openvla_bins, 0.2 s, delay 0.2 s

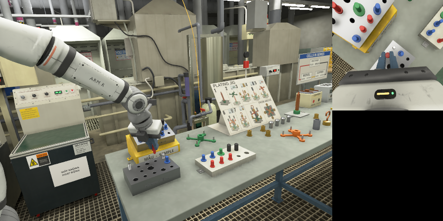R -48 134 699, 23 74 63, 93 2 -36, 11. Base. Camera 415, -9 -96 -26

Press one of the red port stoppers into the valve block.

129 138 131 128 128 128 0 128 128 128
